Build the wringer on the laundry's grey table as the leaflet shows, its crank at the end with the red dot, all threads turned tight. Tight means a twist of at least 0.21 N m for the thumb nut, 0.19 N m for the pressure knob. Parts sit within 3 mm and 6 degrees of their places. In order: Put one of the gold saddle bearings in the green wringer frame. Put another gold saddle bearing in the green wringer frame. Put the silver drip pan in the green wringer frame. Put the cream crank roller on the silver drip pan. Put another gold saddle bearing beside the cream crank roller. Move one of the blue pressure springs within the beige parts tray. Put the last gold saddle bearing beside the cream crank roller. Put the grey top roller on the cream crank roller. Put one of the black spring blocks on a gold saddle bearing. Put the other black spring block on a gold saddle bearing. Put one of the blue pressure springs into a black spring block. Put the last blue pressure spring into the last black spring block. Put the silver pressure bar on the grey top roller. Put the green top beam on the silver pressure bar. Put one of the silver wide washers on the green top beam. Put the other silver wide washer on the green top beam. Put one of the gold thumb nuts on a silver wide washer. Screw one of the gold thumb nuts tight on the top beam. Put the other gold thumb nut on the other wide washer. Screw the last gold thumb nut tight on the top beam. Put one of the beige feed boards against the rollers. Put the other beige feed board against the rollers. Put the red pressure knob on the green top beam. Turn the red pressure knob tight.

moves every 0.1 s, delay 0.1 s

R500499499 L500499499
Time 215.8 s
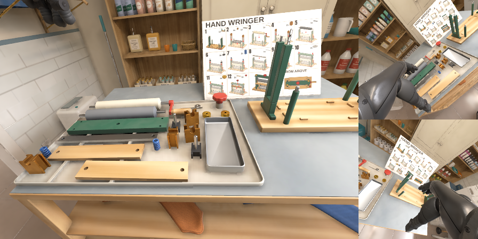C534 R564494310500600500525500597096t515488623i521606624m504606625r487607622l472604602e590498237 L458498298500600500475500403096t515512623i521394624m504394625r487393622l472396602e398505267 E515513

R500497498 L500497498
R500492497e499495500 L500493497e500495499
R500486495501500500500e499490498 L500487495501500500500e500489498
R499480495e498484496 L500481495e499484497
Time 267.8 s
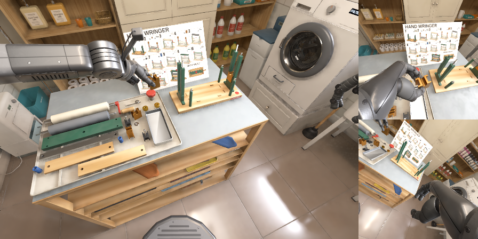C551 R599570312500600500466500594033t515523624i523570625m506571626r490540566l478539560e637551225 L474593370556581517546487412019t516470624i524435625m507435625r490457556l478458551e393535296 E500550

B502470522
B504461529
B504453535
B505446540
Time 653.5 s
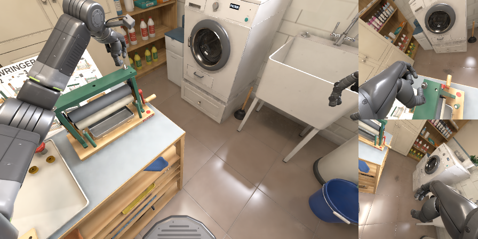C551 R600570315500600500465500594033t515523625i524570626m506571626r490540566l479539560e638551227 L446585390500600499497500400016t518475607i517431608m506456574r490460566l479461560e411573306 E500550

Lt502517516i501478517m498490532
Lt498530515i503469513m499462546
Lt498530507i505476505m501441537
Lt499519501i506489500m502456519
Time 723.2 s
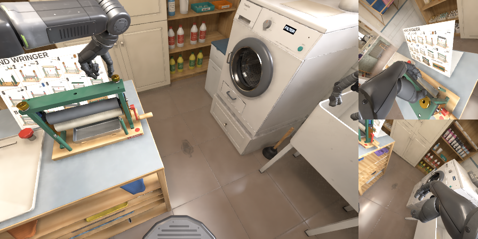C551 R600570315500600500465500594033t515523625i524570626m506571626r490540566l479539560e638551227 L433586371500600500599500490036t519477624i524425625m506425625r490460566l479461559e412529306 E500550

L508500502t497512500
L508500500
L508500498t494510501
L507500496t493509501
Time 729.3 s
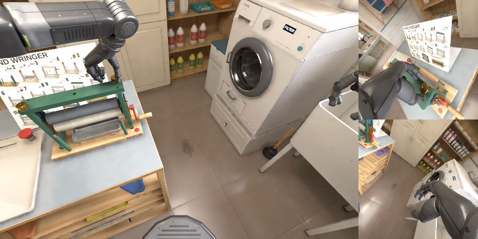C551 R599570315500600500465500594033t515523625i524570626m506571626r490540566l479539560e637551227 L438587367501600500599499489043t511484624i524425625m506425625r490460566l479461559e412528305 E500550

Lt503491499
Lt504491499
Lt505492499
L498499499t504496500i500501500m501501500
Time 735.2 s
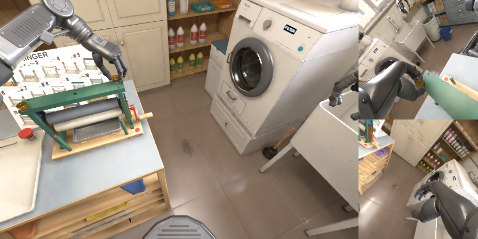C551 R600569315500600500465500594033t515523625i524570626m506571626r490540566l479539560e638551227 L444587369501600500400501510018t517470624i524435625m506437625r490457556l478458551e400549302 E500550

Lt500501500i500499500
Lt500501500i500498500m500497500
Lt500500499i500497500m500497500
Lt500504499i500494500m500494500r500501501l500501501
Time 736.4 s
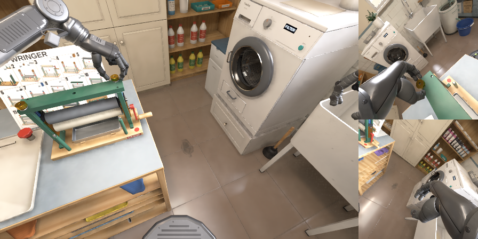C551 R600569315500600500465500594033t515523625i524570626m506571626r490540566l479539560e638551227 L443586369499600499404499472033t515478624i523430625m506430625r490459565l479461558e392547297 E500550

L500498498501449499500t500499500l500500501
L500499499500452499500
L501499500500454500500
L500499500500453500500e502481498
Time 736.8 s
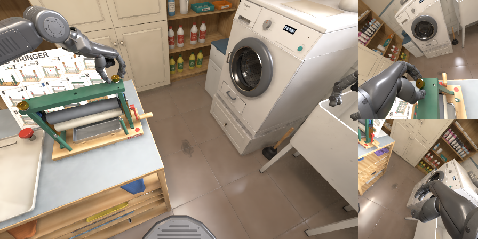C551 R600569315500600500465500594033t515523625i524570626m506571626r490540566l479539560e638551227 L443587369501600499443500418032t515477624i523430625m506430625r490459566l479461559e383542287 E500550

L501499500500452500500
L500498500500451500500e515480511
L499499500500446500500
L499499500500440501500e534483527
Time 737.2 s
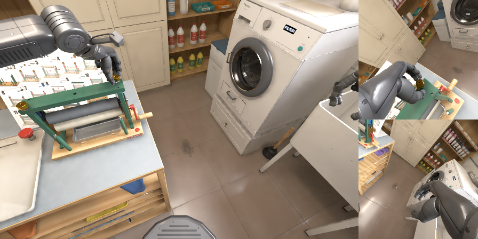C551 R600569315500600500465500594033t515523625i524570626m506571626r490540566l479539560e638551227 L443586369501600499514499401032t515477624i523430625m506430625r490459566l479461559e388534290 E500550

L500500500499435501500
L500499501499437501500e549488533
L500500500499457500500
L500499499500479501500
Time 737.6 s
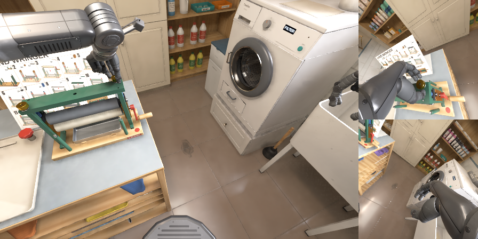C551 R600570315500600500465500594033t515523625i524570626m506571626r490540566l479539560e638551227 L443587369501600500576499435032t515477624i523430625m506430625r490459566l479461559e400530299 E500550

L498500498
hold
hold
hold
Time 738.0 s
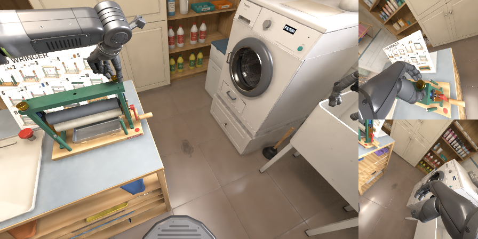C551 R600570315500600500465500594033t515523625i524570626m506571626r490540566l479539560e638551227 L443587369500600500582500442032t515477624i523430625m506430625r490459566l479461559e404530302 E500550

hold
L500500500
hold
hold
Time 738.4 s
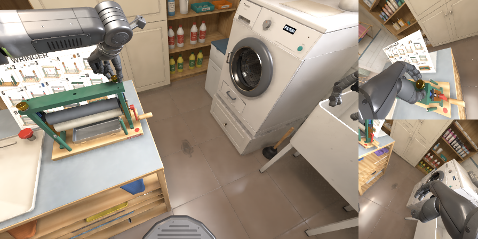C551 R600570315500600500466500594033t515523625i524570626m506571626r490540566l479539560e638551227 L443587369500600500582500442032t515477624i523430625m506430625r490459566l479461559e405530302 E500550

hold
Lt500496500i500504500m500504500
hold
Lm500504500
Lt500497500i500504500m500504500
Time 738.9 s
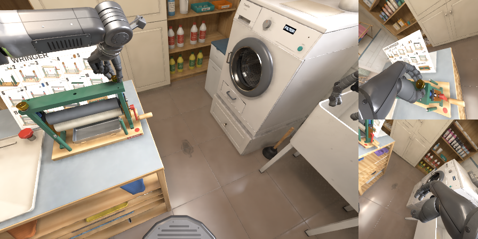C551 R600570315500600500465500594033t515523625i524570626m506571626r490540566l479539560e638551227 L443587369500600500582500442026t515474624i523433625m506433625r490459566l479461559e405530302 E500550

Lt500497500m500504500
Li500504500m500504500
Lt500497500i500501500m500501500
Lt501485496i499506498m500506497r500500497l500500498
Lt502475491i498511496m500510495
Lt503472489i498513495m499512494l501500497
L499499500500510499500t503472489i498515495m499513494r500500497
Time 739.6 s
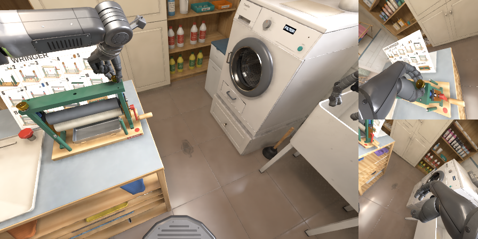C551 R600570315500600500465500594033t515523625i524570626m506571626r490540566l479539560e638551227 L443587369500600500582500442019t515471624i523436625m506437625r490459564l479461558e405530302 E500550

L498499500500532499500l501499497
L498499500500542499500m500513495r500500497
L498499499501529500500r500500497l500500498
Lm500511496l500500498
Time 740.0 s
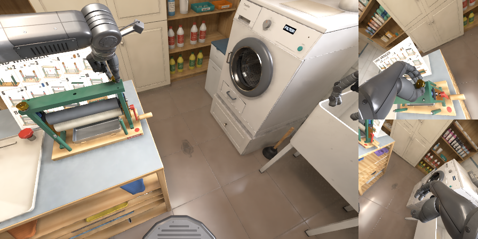C551 R600570315500600500465500594033t515523625i524570626m506571626r490540566l479539560e638551227 L443587369501600499559499419018t517470624i523435625m505438624r490459561l479460555e397531297 E500550

Lt498473490r499500497l500500498
hold
L500499500500503500500
L500500500499521499500t498473489r500499498l500499499e487500489
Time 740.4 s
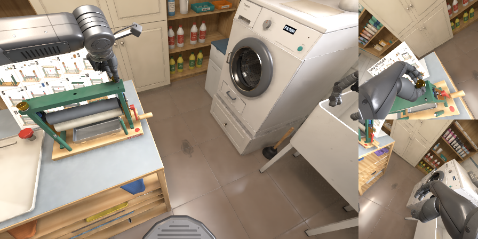C551 R600570315500600500465500594033t515523625i524570626m506571626r490540566l479539560e638551227 L443587369500600500551500414018t518470624i523435625m505439624r490460558l479460553e395532296 E500550

L500500500500541499500
L499499500501537499500
L499499500501519500500t497474489r500498499l500499499
hold
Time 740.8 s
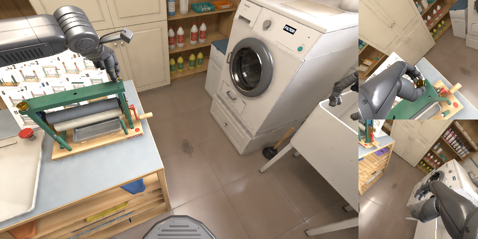C551 R600569315500600500465500594033t515523625i524570626m506571626r490540566l479539560e638551227 L443587369501600500514500401017t520469624i524435625m505439624r490459556l478459551e388534290 E500550

L501499500500501500500t494474490i498516495
hold
Lt493474490
L500499500500509500500
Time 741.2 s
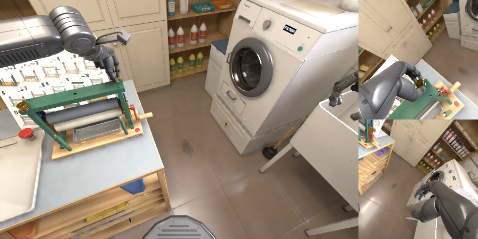C551 R600570315500600500465500594033t515523625i524570626m506571626r490540566l479539560e638551227 L443587369501600500512500401016t520469624i524436625m505439624r490457556l478458551e388534290 E500550

L500500500500526500500
L500500500500539500500
L500499500500532499500t493474489i497514495
L500499500500516499500
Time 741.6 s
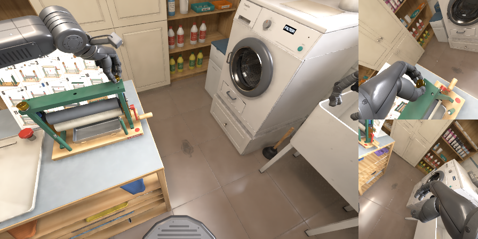C551 R600570315500600500465500594033t515523625i524570626m506571626r490540566l479539560e638551227 L443587369500600500484500401016t519469624i524436625m504439625r490457556l478458551e385536287 E500550

Lt492474489
hold
Lt491474489i498515494m502510495
L501499500500508500500
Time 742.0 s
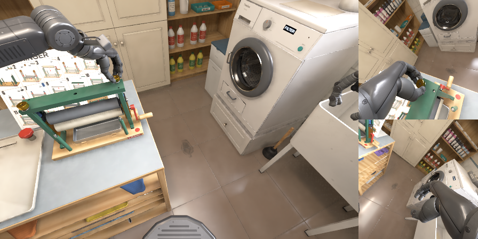C551 R600569315500600500465500594033t515523625i524570626m506571626r490540566l479539560e638551227 L443587369501600500471500404016t519469624i523436625m504439624r490457556l478458551e384538287 E500550

L501499500500523500500e498502498
L501499499500529500500t490474489i498515495m501510496
L502499499501520500500
hold
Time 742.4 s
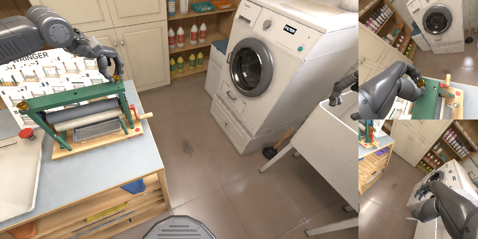C551 R600569315500600500465500594033t515523625i524570626m506571626r490540566l479539560e638551227 L443587369501600499451500413017t518469624i524435625m506439624r490457556l478458551e383539286 E500550

hold
hold
L502499499499517500500
L502499499499530500500t489474489m501509496
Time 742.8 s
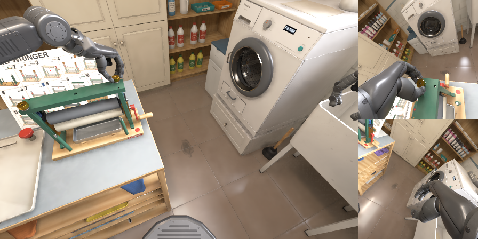C551 R600569315500600500465500594033t515523625i524570626m506571626r490540566l479539560e638551227 L443587369501600500446501416017t518470624i524435625m506439625r490457556l478458551e383540286 E500550

L503499499500527500500
L503499498
Lt495474489i497519494m500509496
Lt514481493i497516495m499510495
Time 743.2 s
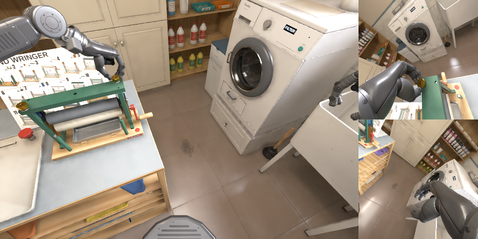C551 R600569315500600500465500594033t515523625i524570626m506571626r490540566l479539560e639551227 L443587369501600500425501434006t503460620i524436625m507443624r490457556l478458551e385543288 E500550

Lt515488497i497515496
Lt512494499i498511497m499507497r500500501l500500501
Lt509507504i499501499m500497500r500501504l500500503
Lt507523507i500490500m500487501r500502508l501502506
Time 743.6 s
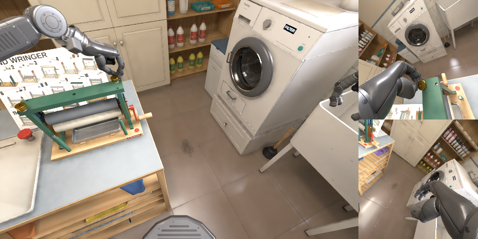C551 R600570314500600500465500594033t515523625i524570626m506571626r490540566l479539560e638551226 L444587369501600501425501434000t504450616i524441625m506444623r490457556l478458551e384543287 E500550

Lt506529507i500489500m500484501r500501506l501502507
Lt507534508i500487501r500501503
Lt511533507i500493501m500494501r500500502l500501503
Lt515529504i500497500r500500502
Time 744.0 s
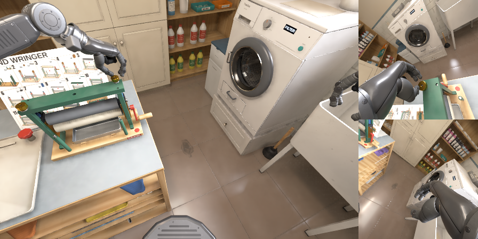C551 R600570314500600500465500594033t515523625i524570626m506571626r490540566l479539560e638551226 L444585369501600501424502435020t505465620i523430625m506429625r490459563l479460558e384542288 E500550

Lt510511501r500500502
Lt502496500
Lt497490500r500501501
Lt496491500
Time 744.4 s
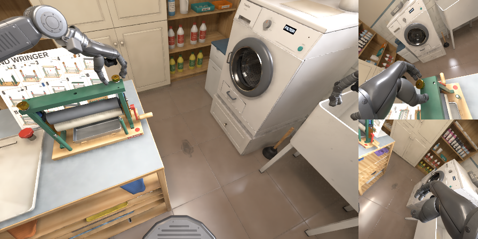C551 R600570315500600500465500594033t515523625i524570626m506571626r490540566l479539560e638551227 L444587369501600500424500435046t519488625i523427625m506427625r490459565l478461559e384543288 E500550

hold
hold
hold
hold
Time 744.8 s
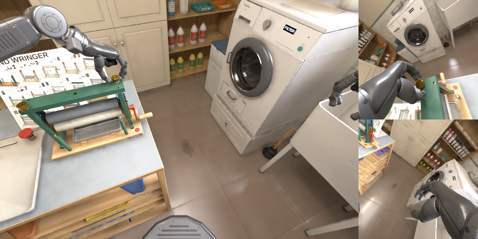C551 R600570315500600500465500594033t515523625i524570626m506571626r490540566l479539560e638551227 L444587369501600500424500434037t515479625i523427625m506427625r490460566l478461559e384543288 E500550

hold
hold
hold
L498499499
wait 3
Lt500497500i500502500m500503500
L499500500t500495500i500504500m500505500
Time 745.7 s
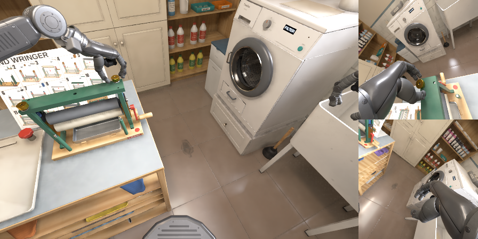C551 R600570315500600500465500594033t515523625i524570626m506571626r490540566l479539560e638551227 L443587369501600500424500434037t515479625i523427625m506427625r490460566l478461559e384543288 E500550

Lm500505500
Lt500495500i500504500m500505500
Lt500495500i500504500m500505500
Lt500495500i500504500m500505500
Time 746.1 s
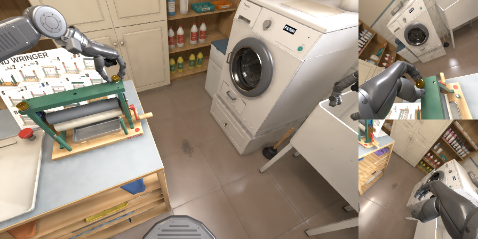C551 R600570315500600500465500594033t515523625i524570626m506571626r490540566l479539560e638551227 L443587369501600500424500434026t515474625i523432625m506433625r490460566l478461559e384543288 E500550

Lt500495500i500504500m500505500
Lt500500499i500504500m500500499
Lt501494498i500502499m500503498
Lt502482494i499506498m500508496r500499498l501500498
Lt503473490i498511496m499513495r500500497
Lt502478493i499509497m499511496l501499497
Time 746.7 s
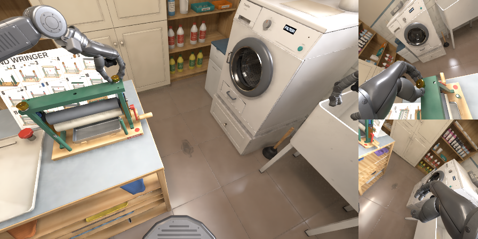C551 R600570315500600500465500594033t515523625i524570626m506571626r490540566l479539560e638551227 L443587369500600500424500434021t515471624i524435625m506436625r490460565l479461559e384543288 E500550

Lr500500497
Lt504477492i499510497m500512495r500500497l501500498
Lt504474491i498512497m500513495r500500497l500500498
Lt504472489i498512496r500500497l500500498
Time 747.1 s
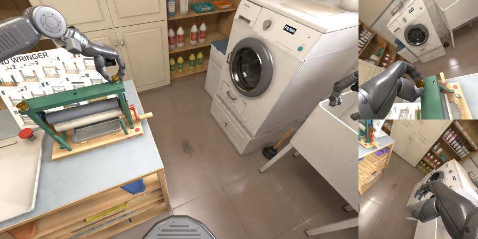C551 R600570315500600500465500594033t515523625i524570626m506571626r490540566l479539560e638551227 L443587369501600500424500435019t514470624i524436625m506437625r490460561l479460556e384543288 E500550

Li498513496m500514494l500500498
Lt505472489r500499497l500499498
Lm499514494l500499498
L500499499500502500500
L500499499500512500500r499499499l500499499
